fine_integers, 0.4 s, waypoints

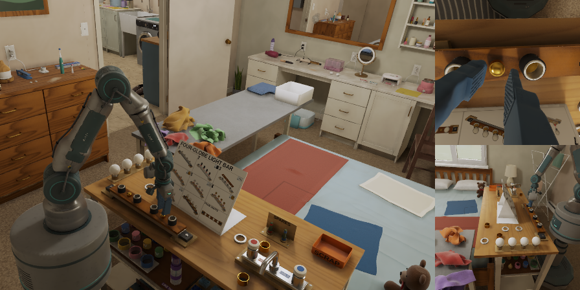R 376 -158 893, 4 10 -99, 30 95 10, 30. Base. Camera -485 -1060 1863, 72 52 -46, 62 -78 7
37554,-15753,89294,4821,30753,1570,3010,0,0,0

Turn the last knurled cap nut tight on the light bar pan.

36263,-15948,89191,-10097,30003,1552,3009,-2,0,1
